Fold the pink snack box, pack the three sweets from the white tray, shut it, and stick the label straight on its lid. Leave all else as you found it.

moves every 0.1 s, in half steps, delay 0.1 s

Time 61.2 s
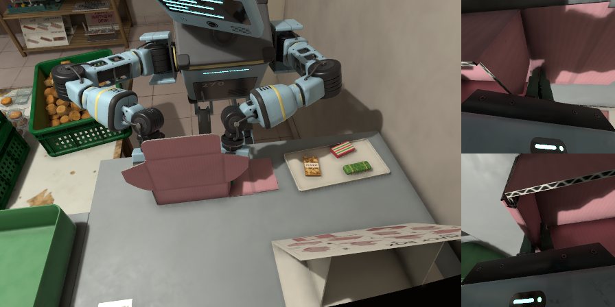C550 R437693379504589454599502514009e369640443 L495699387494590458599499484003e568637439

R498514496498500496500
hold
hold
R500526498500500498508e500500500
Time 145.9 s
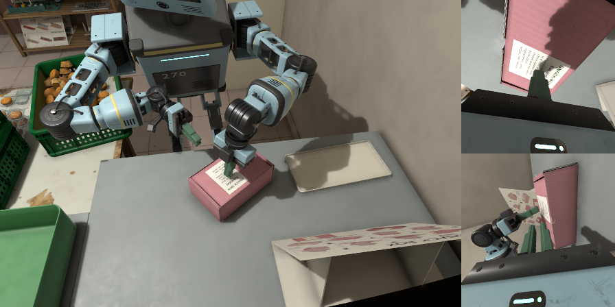C550 R471670406565521427486598515010e363658419 L492678382480598491577510437000e550638447

L500520500
L500506500
L500484500
L486478515
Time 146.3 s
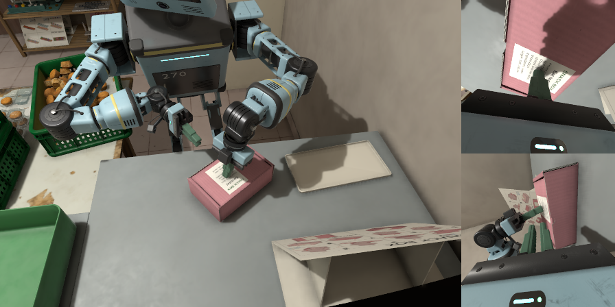C550 R471670406565521427486598515010e363658419 L492681382480598491577510437000e550639447

L462486542
L459502546
L480514524e508502505
L495520506
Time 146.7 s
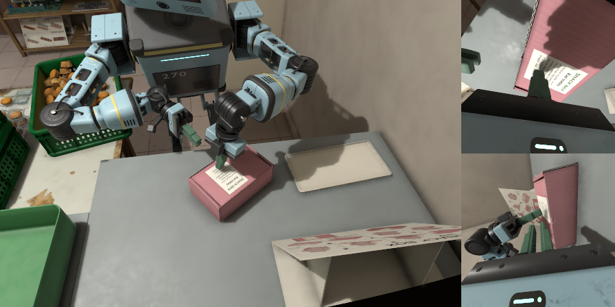C550 R471670406565520427486598515010e363658419 L486679389480598491577510437000e551639447

L500520498
L500514500
L500508500
hold
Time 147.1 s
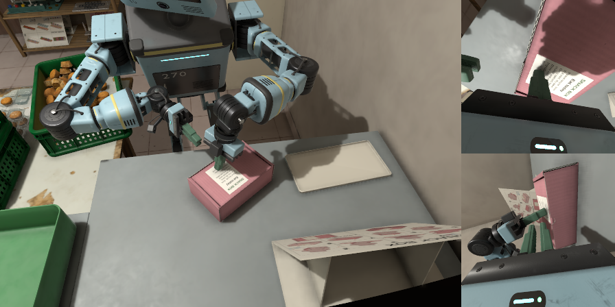C550 R471670406565520427486598515010e363658419 L486681389480598491577510437000e551639447

hold
R500500500500500500540 L502480502
R500500500500500500540 L505452509500500500540
R500500500500500500540 L515436532500500500540
R500500500500500500533 L528440559500500500540
